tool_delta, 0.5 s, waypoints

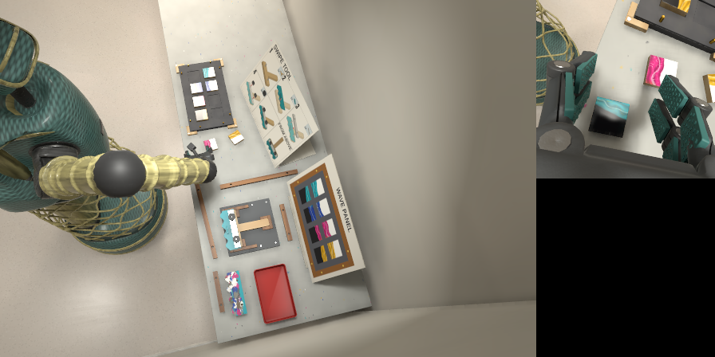R -172 1518 622, -19 79 58, 95 1 31, 70. Base. Camera 1601, 7 94 33, 100 -7 0

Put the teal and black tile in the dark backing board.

R473495497500499500500 B500500499
